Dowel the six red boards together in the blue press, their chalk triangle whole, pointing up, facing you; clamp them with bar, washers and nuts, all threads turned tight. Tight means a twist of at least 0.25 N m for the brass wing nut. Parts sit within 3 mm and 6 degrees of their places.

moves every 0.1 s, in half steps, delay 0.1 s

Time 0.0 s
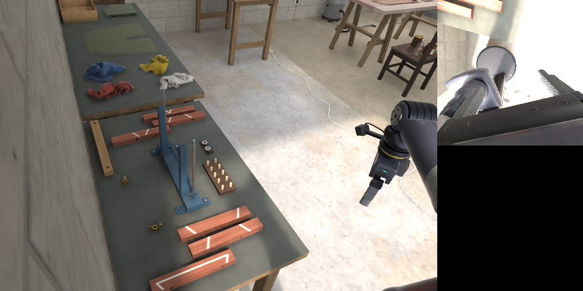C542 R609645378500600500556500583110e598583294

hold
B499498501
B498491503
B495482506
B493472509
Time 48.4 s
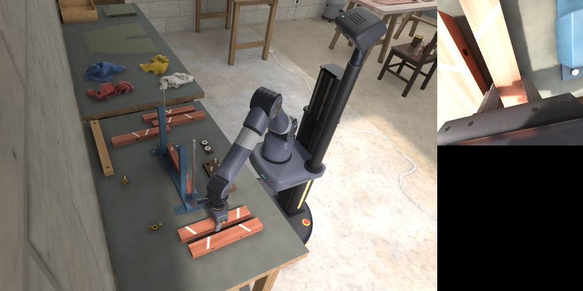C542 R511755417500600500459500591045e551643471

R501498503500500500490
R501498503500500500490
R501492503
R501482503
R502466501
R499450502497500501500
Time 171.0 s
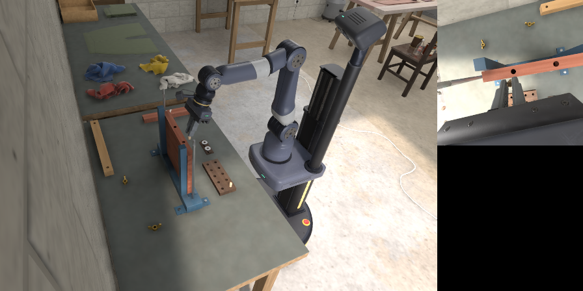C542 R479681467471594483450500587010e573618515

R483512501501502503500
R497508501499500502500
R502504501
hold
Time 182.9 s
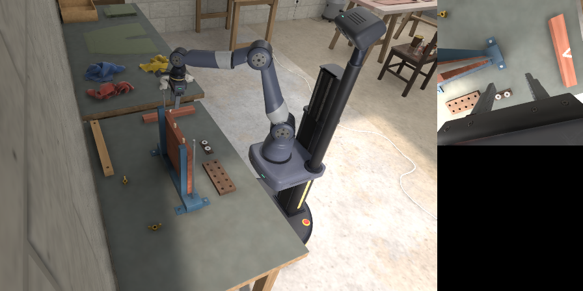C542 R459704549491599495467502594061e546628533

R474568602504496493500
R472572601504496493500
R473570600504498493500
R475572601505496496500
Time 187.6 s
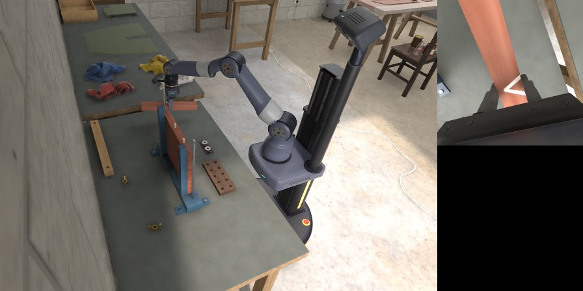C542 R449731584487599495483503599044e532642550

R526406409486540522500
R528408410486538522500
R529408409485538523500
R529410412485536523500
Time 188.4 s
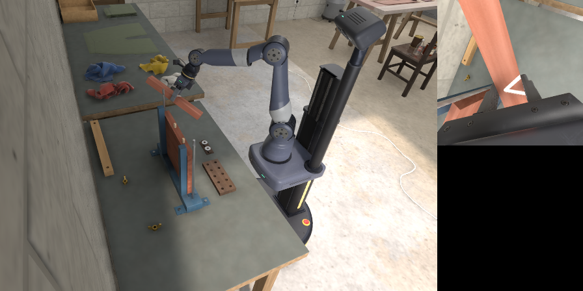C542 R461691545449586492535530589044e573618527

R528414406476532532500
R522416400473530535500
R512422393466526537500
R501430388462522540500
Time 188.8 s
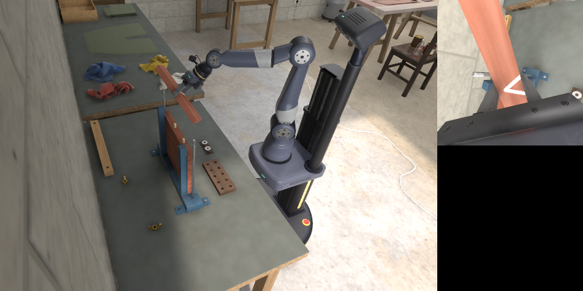C542 R466673524428569492544555571044e594616523

R492446392460516539500
R483460398460508536500
R481474401460502536500
R484488396457494536500
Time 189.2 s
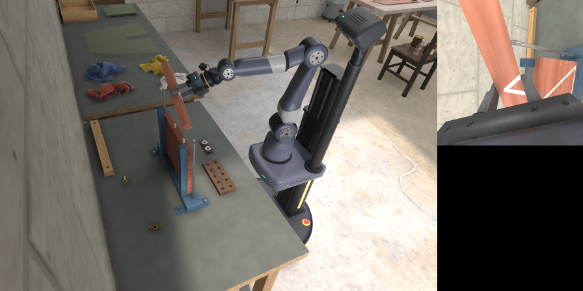C542 R464662502411543484532583546044e597617525

R488500394455486535500
R492516421458484528500
R497528443460482521500
R500536467465482518500
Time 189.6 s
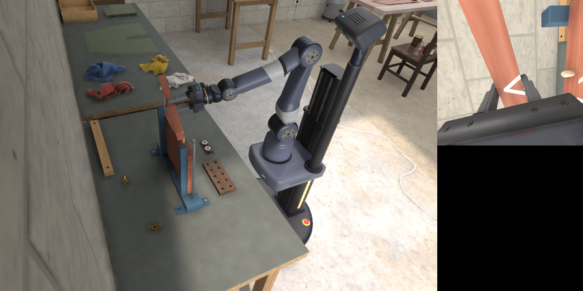C542 R462664482406513467508598518044e588616523

R500538488472488510500
R499534502481494504500
R499524504
R501514503
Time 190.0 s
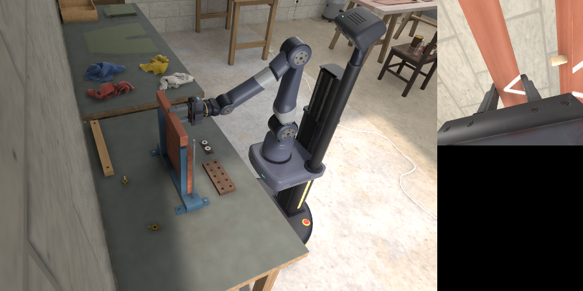C542 R462671480409500459500600500044e579617521

hold
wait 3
R499498502
R498500503
hold
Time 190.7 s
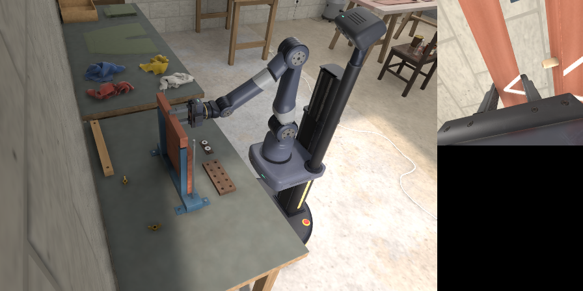C542 R462672480409500459500600500044e579617520

R501498503499500502500
hold
hold
R500502500
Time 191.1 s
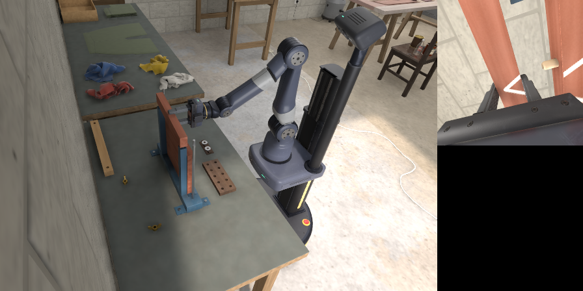C542 R462672480409500459500600500044e578617520

R500508500498498499500
R499512497
R498512499498498499500
R500510500
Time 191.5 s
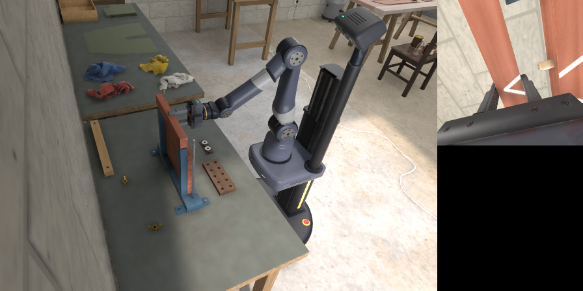C542 R462675479409500458501600499044e576617520

R502506501
hold
hold
hold
R500500500500500500511
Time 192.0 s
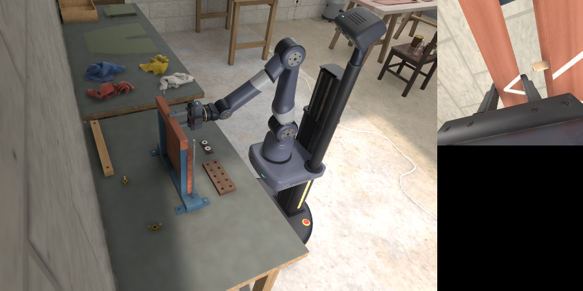C542 R462676479409500458501600499044e575617520

hold
hold
hold
R503500502
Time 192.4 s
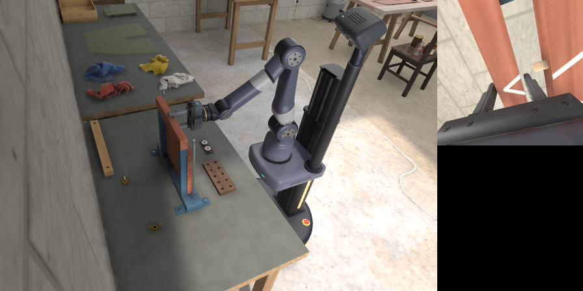C542 R462676479409500458501600499055e575617520

R508500505
R516498508
R531498515501500498500
R541496522503502495500
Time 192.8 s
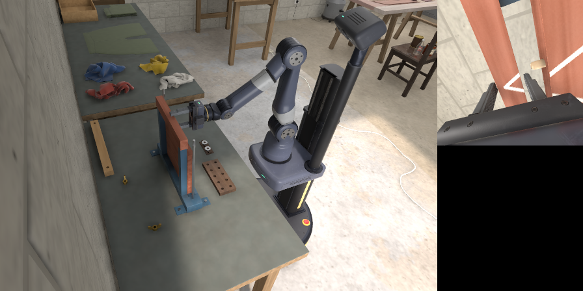C542 R465676481409501458501600499055e579617521

R528492516510508485500
R507490507516512472500
R496492499520512463500
R491494499523512458500
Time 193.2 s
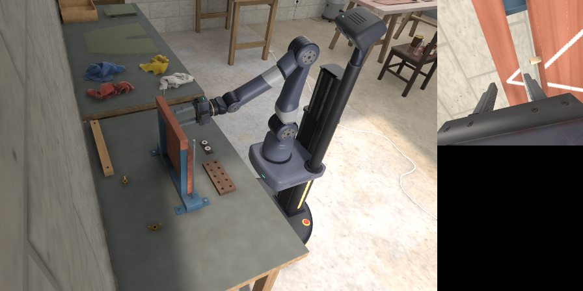C542 R468674483409522465520598509055e591616524

R491494496522510455500
R489494495521508449500
R491494492521504447500
R492494495521502447500
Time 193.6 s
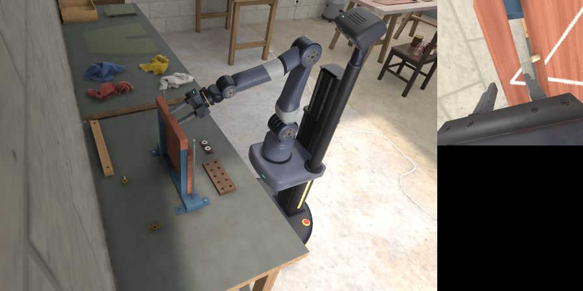C542 R466672481422557477553582522055e590616523

R493492496519500445500
R495492497520498444500
R494494498521496442500
R494494498519496441500
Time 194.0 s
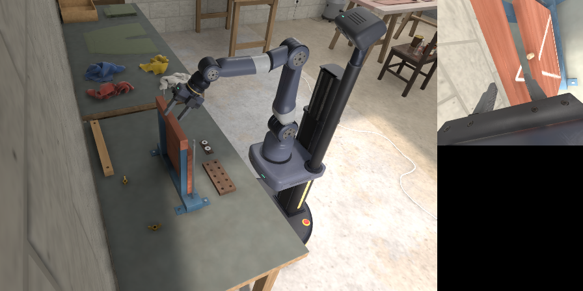C542 R465671480452587487580549533055e573618517

R493494500517496444500
R494494501515496448500
R498498503515496452500
R501504506512496460500
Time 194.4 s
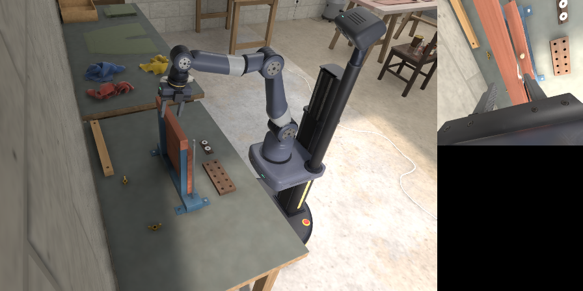C542 R464670480489599497591511540055e549627509

R502526504506498476500
R501544503
R502540501
R503522502
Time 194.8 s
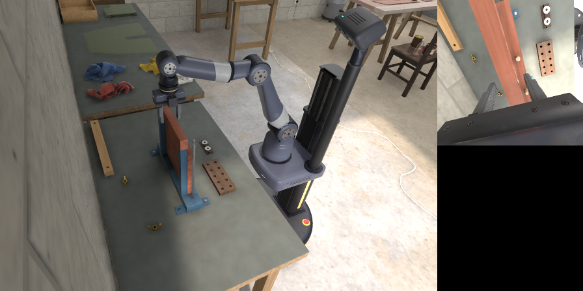C542 R464677480500600500591500541055e544630507

R503510502
R501502503
hold
hold
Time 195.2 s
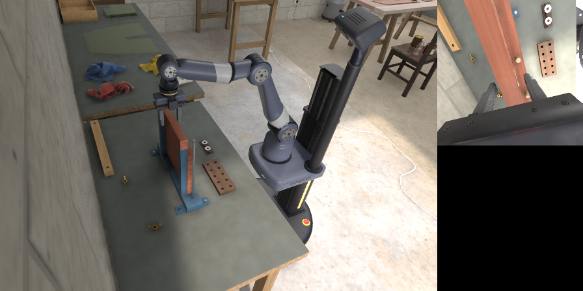C542 R464678480500600500591500541055e544630508

R502498501500500500460
R502498501500500500460
R502498501500500500460
R502500501500500500460
R502500501500500500464
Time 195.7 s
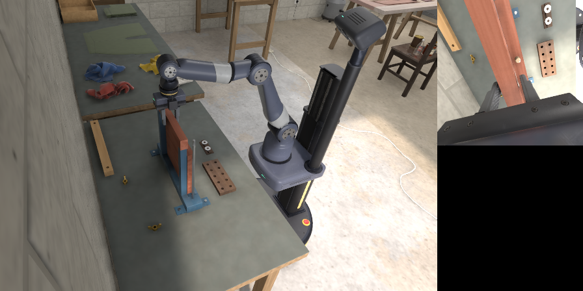C542 R464678480500600500591500541031e544630508

hold
R502498501
R502492501
R505484503
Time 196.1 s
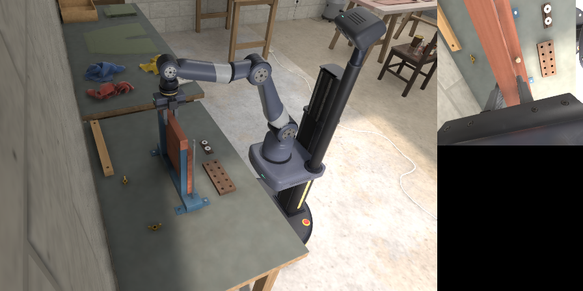C542 R464678480500600500591500541028e544630508

R520482510
R537488517
R542502520
R535514516
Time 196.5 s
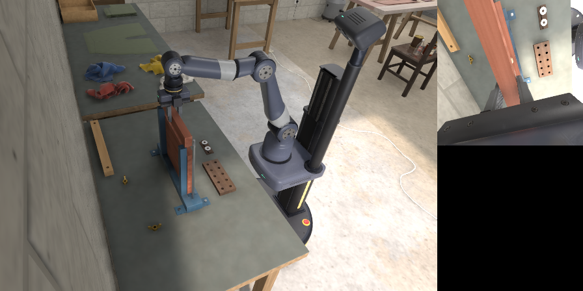C542 R470676483500600500591500541028e550626510

R516520508
R500520500
R496512499
hold
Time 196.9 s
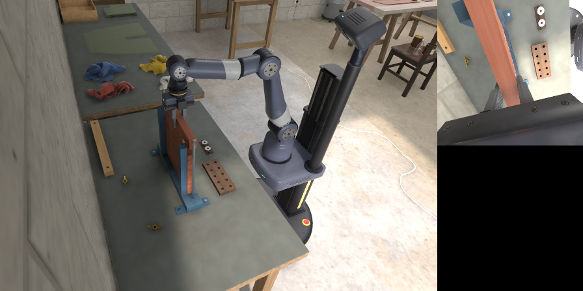C542 R471681483500600500591500541028e552625511

hold
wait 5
R503498499
R501500498
R497502498
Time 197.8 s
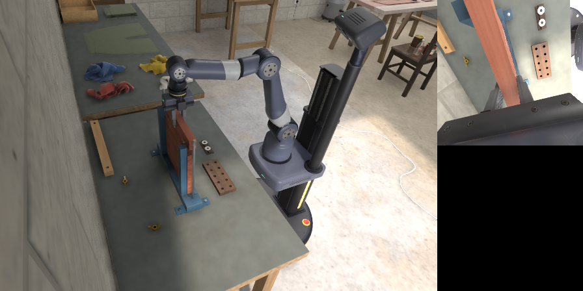C542 R471681483500600500591500541028e552625511

R494504498
R496506499
R500508500
R502508501
